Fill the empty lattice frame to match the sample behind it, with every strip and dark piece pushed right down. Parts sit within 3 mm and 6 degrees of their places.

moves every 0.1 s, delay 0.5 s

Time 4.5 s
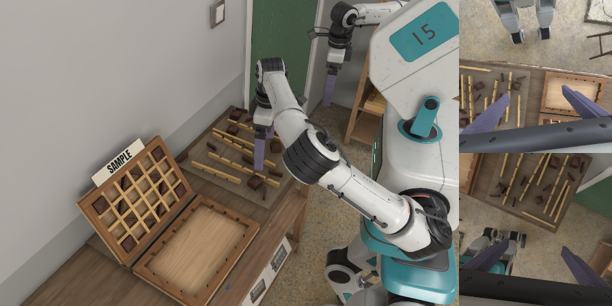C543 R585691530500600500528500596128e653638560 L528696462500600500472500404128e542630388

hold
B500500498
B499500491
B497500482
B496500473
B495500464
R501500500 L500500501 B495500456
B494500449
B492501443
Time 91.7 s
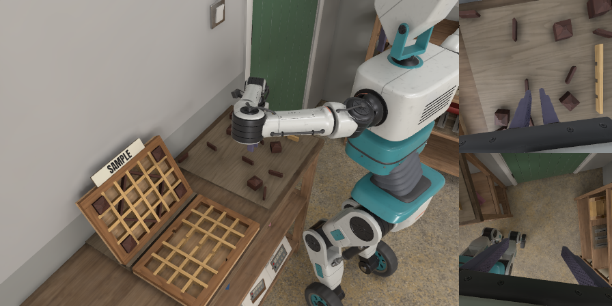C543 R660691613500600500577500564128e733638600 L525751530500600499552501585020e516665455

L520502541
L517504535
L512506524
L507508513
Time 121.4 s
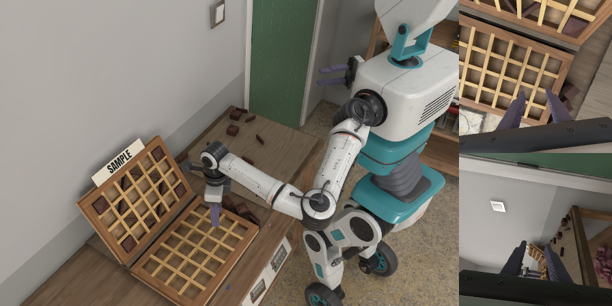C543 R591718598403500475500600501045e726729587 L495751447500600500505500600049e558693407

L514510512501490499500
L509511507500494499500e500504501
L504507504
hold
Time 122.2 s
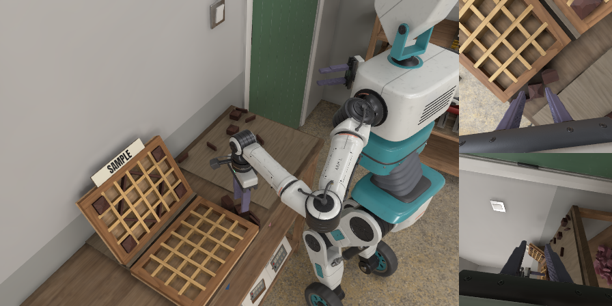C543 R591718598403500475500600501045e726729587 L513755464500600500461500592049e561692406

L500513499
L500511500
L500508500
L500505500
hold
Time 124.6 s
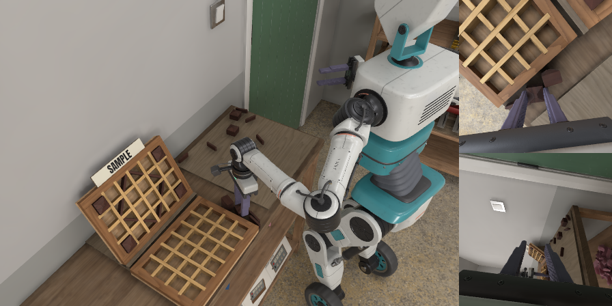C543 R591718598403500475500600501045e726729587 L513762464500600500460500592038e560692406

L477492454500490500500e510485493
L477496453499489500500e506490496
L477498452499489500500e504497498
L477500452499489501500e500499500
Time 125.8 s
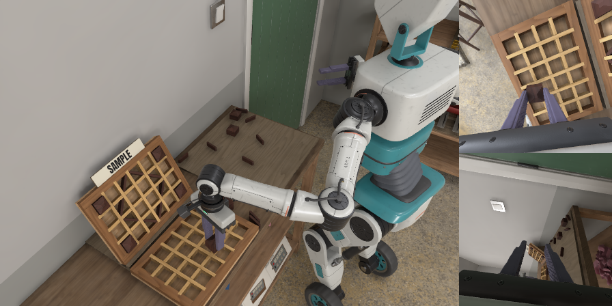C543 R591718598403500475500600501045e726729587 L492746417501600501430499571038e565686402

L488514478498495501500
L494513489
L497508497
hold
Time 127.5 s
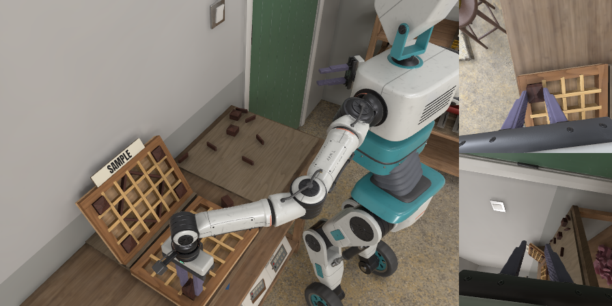C543 R591718598403500475500600501045e726729587 L478754388500600500416500554038e550683409

L500503501
L500504500
L500505500
L500506500
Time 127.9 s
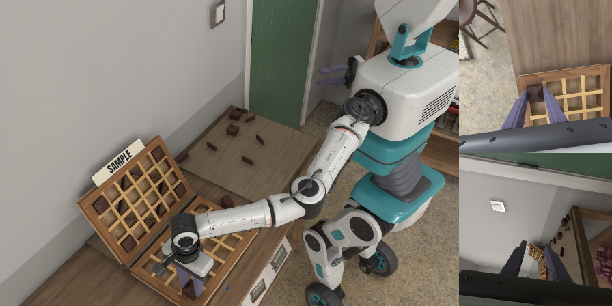C543 R591718598403500475500600501045e726729587 L478755388500600500416500554038e550684409

L500506500
L499505500
L499504500
L500503500e500505501
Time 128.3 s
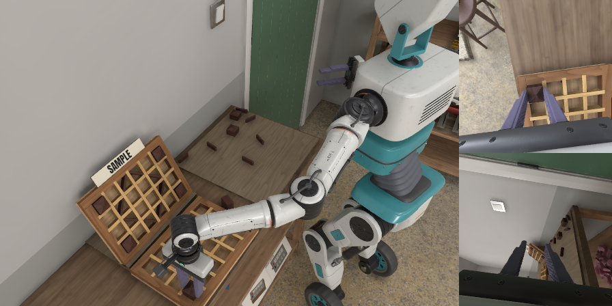C543 R591718598403500475500600501045e726729587 L478757388500600500416500553038e550684409

hold
hold
L500503500500500500510
L500501500
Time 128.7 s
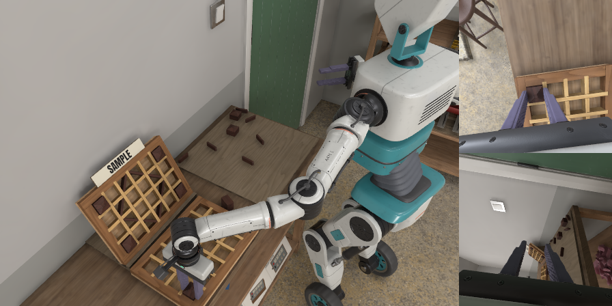C543 R592718598403500475500600501045e726729587 L478759389500600500416500554038e550684410

L500500500
hold
hold
hold
hold
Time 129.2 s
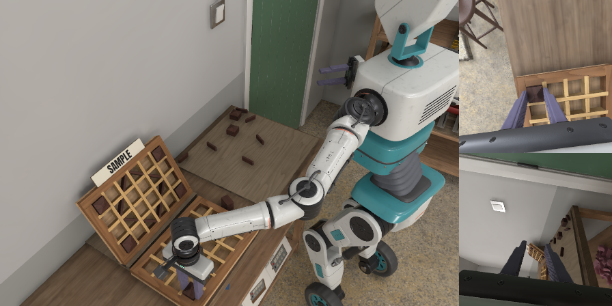C543 R592718598403500475500600500045e726729587 L478759389500600500416500554038e549685410

L500489500
L501480503501501500500
L506480518502503497500
L511486534503505494500
L514492546505507493500
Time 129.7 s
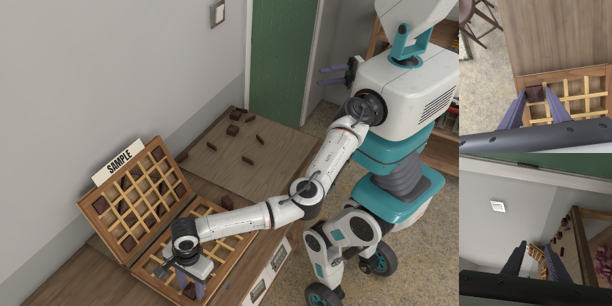C543 R591718598403500475500600501045e726729587 L478759389500600500416500554048e550685410

L517497552506508492500e500505500
L518499555507508491500
L517500557508508491500
L517500556508509492500
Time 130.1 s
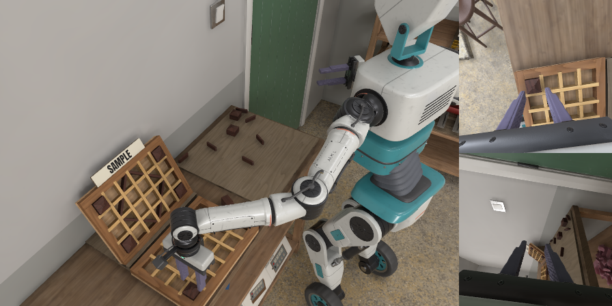C543 R592718597403500475500600501045e726729587 L479752394503600502417501556048e551683409

L517499556508509492500e491502506
L517499556508508492500e488504508
L516499556508508492500
L517499556509508492500
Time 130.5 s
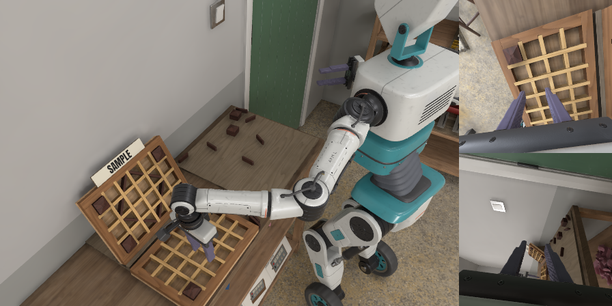C543 R591718598403500475500600501045e726729587 L486751417515598509425505566048e552684408

L516499555509507492500
L515500550509507493500
L512501543508506495500e488498510
L509504530506504497500e490499508
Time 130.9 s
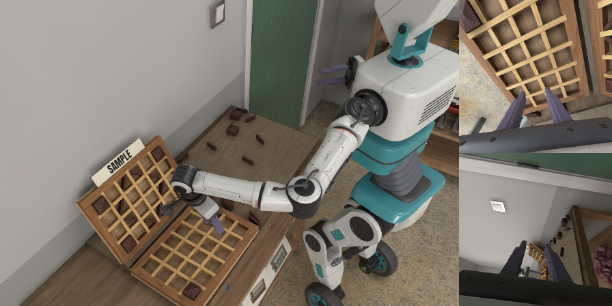C543 R591718598403500475500600501045e726729587 L493750441527595517435505575048e548685411

L504506518504502498500e494498505
L502505508e498500502
hold
hold
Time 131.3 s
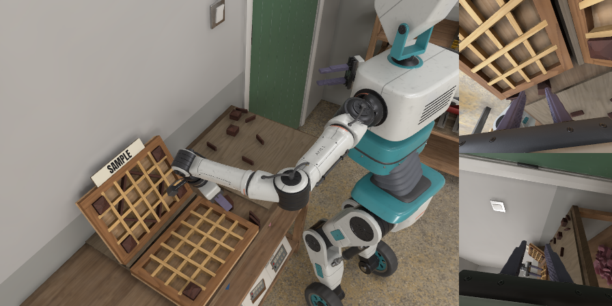C543 R591718598403500475500600501045e726729587 L500750463539589524444502583048e542682415

hold
L499507500
L499513501500501500500
L499515501
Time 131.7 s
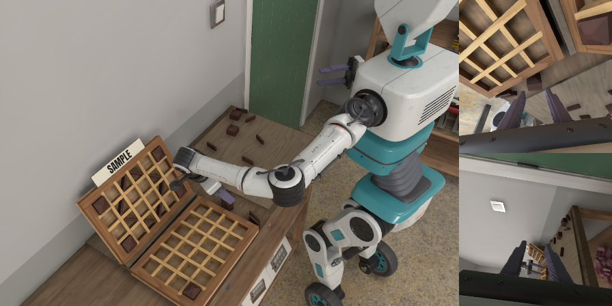C543 R591718598403500475500600501045e726729587 L501752470542587527447500585048e539682417

L500514500
L500510499
L500506500
hold
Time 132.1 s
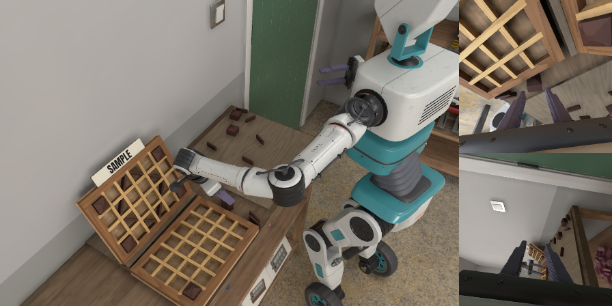C543 R592718598403500475500600501045e726729587 L501754470542586527446500584048e539682418

hold
hold
L499500500500500500460
L499500500500500500460
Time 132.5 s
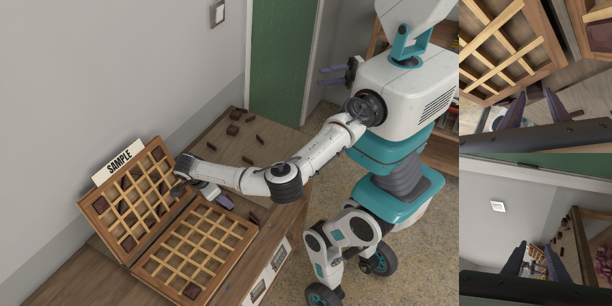C543 R591718598403500475500600501045e726729587 L501759470543586527447500585048e537681419

L500500500500500500460
hold
hold
L500500500500500500490
L500500500500500500490
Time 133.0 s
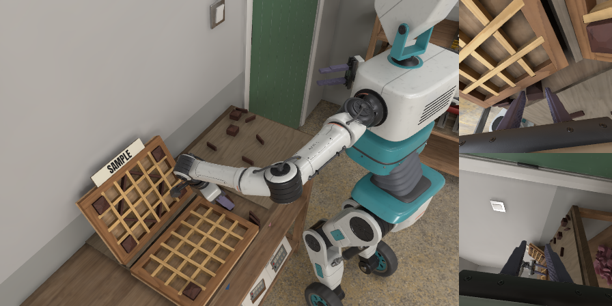C543 R591718598403500475500600501045e726729587 L501760470542586527447500585048e537681419

L500500500500500500490
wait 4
L500492500
L500485501
L500485502498500503500
L500488504497501506500
L499490507495502510500
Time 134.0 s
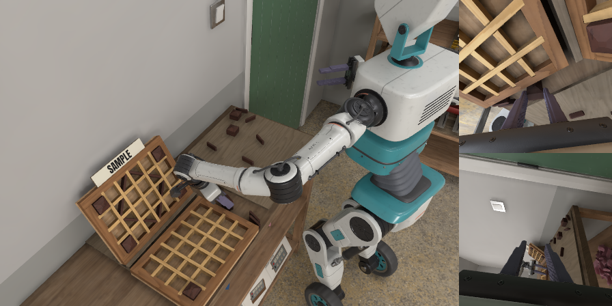C543 R591718598403500475500600501045e726729587 L501760470542586527447500585038e537681419

L497491510494502513500
L496492512494502515500
L495493515494502515500
L494495517493502516500
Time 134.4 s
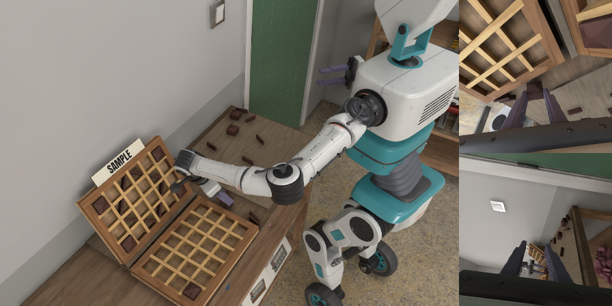C543 R591718598403500475500600501045e726729587 L501755471541588526447500585038e538681418

L493496518492502516500
L493497519493502517500
L492498520493503517500
L492498521493503516500
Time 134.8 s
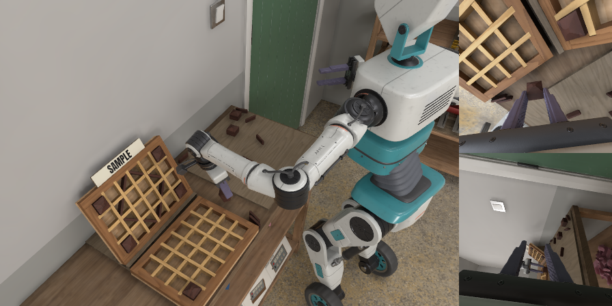C543 R591718598403500475500600501045e726729587 L500751475524596517450497587038e541682415

L492499521493502516500
L492500521493502517500
L492501521493502517500
L492501521493502516500
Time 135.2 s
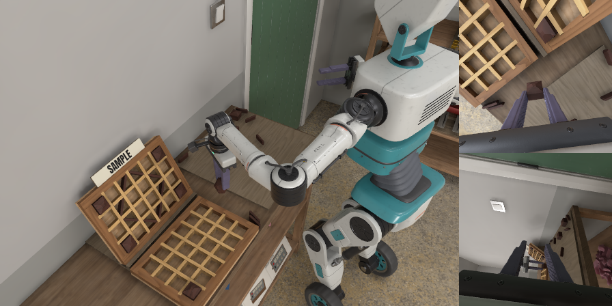C543 R591718598403500475500600501045e726729587 L497749482500600505453496588038e539680417

L491502521493503516500
L491503520493503516500
L492504519493502517500
L493504518493502517500e482497544
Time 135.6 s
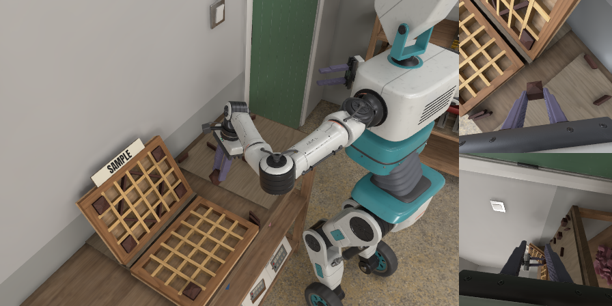C543 R591718598403500475500600501045e726729587 L493749491475597494458495591038e532676424

L493505517493503517500e484499545
L493506516493502516500e487502548
L494508514493502516500
L495509512493502515500
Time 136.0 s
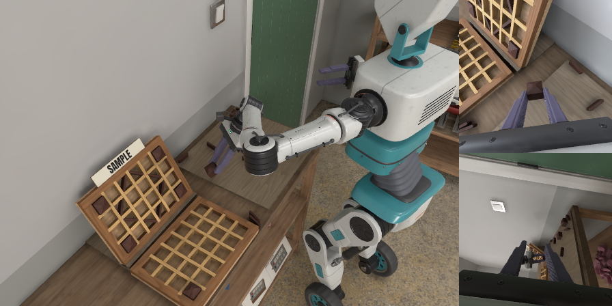C543 R591718598403500475500600501045e726729587 L489750501452586485463495593038e522674438

L496510509494502513500
L497509506496502509500
L499508503498501505500
L500505501499500502500
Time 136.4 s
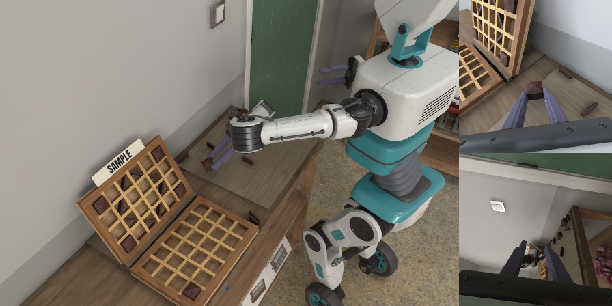C543 R591718597403500475500600501045e726729587 L486752508431569478467497594038e515673457

hold
hold
L500501500
L500503500
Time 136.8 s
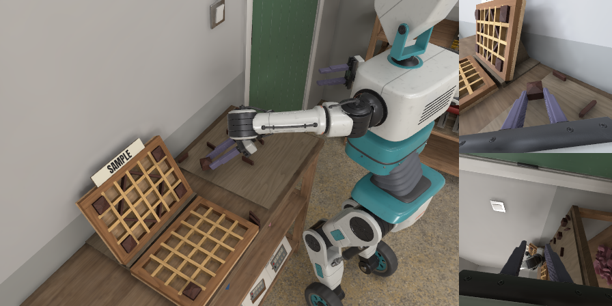C543 R591718598403500475500600501045e726729587 L484756512419552475470499595038e513679473

L499505500
L499505499
L500505499500500501500
L500506500
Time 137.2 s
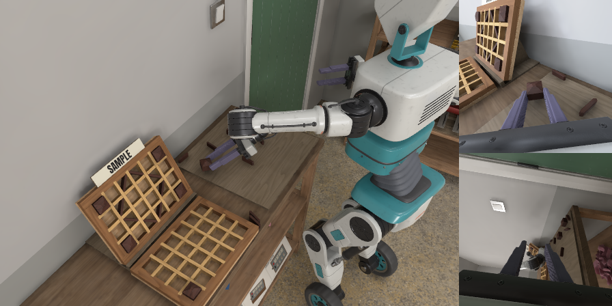C543 R591718598403500475500600501045e726729587 L484757513418551474470500595038e513680475

L500506501
L500504501
L500502500
hold
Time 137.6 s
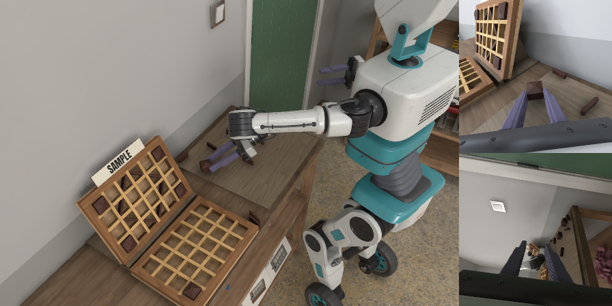C543 R591718598403500475500600501045e726729587 L484759512418550474470500595038e513681475

hold
L500502500500500499510
hold
hold
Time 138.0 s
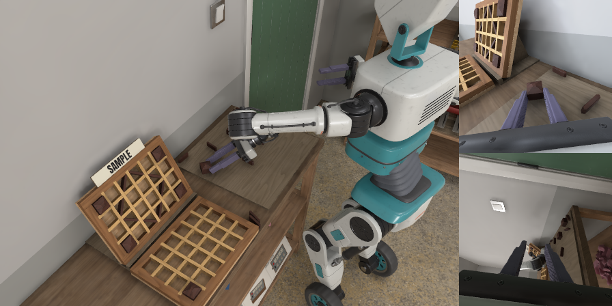C543 R592718598403500475500600501045e726729587 L484761513417550474470499595038e513682477

hold
L500499499501500498500
L500498499501500495500
L499498500502500491500
L499498500504500487500
L499498499505500485500
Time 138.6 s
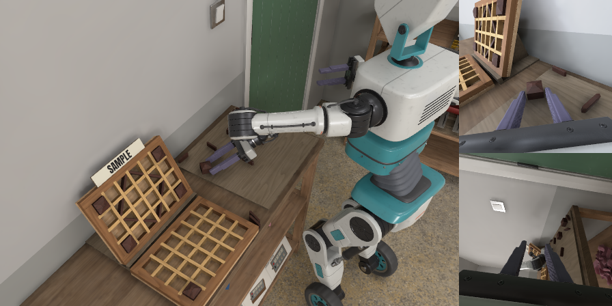C543 R591718598403500475500600500045e726729587 L484762513418550474470500595048e513682477

L498499499505500483500
L498499500505500482500
L498499500506500482500
L499499500506500482500
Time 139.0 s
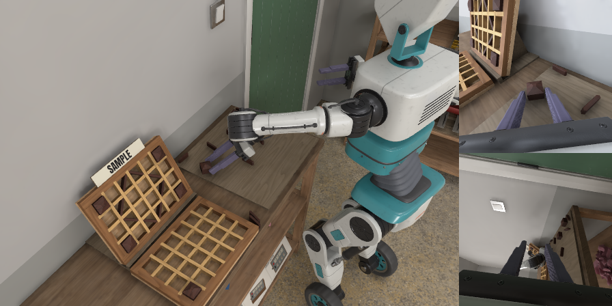C543 R591718598403500475500600501045e726729587 L483761512423559475470500595048e513680472

L498499499506500482500e506493481
L498500499505500482500
L498499500505500482500
L499500500506500482500
